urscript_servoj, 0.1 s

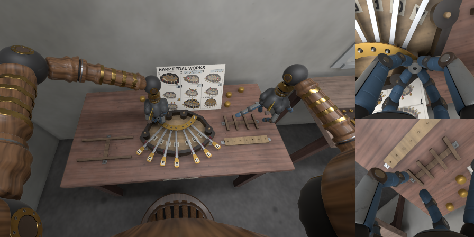R joints 86 56 -91 110 58 -100 19, 549 -499 199, 0 0 -100, 100 3 0, 38, tips 0 -29 179, 143 0 160, 0 28 179, -146 0 158. L joints 25 85 -123 97 -101 58 -163, 623 68 113, 0 0 -100, -50 87 0, 22, tips 0 21 178, 21 0 179, 0 -21 178, -21 0 178. Torso joints 524. Base. Head -4 58. Camera 106 -8 934, 52 -4 -85, -8 -100 0
servoj([1.5041, 0.9851, -1.5844, 1.9137, 1.0053, -1.7387, 0.3370]) # right
rq_move(206) # right
set_thumb([0.000, -0.029, 0.179]) # right
set_index([0.143, 0.000, 0.160]) # right
set_middle([0.000, 0.028, 0.179]) # right
set_ring([-0.146, 0.000, 0.158]) # right
servoj([0.4374, 1.4871, -2.1472, 1.6965, -1.7542, 1.0114, -2.8535]) # left
rq_move(226) # left
set_thumb([0.000, 0.021, 0.178]) # left
set_index([0.021, 0.000, 0.179]) # left
set_middle([0.000, -0.021, 0.178]) # left
set_ring([-0.021, 0.000, 0.178]) # left
set_torso([0.524])
set_base([0.000, 0.000, 0.0000])
set_head([-0.0765, 1.0134])

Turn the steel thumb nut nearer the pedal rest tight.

rq_move(205) # right
set_index([0.147, 0.000, 0.156]) # right
set_middle([0.000, 0.029, 0.179]) # right
set_ring([-0.145, 0.000, 0.158]) # right
servoj([0.4378, 1.4891, -2.1467, 1.6982, -1.7539, 1.0119, -2.8509]) # left
rq_move(227) # left
set_thumb([0.000, 0.022, 0.178]) # left
set_index([0.022, 0.000, 0.179]) # left
set_middle([0.000, -0.022, 0.178]) # left
set_ring([-0.022, 0.000, 0.178]) # left
set_base([0.000, 0.000, 0.0004])
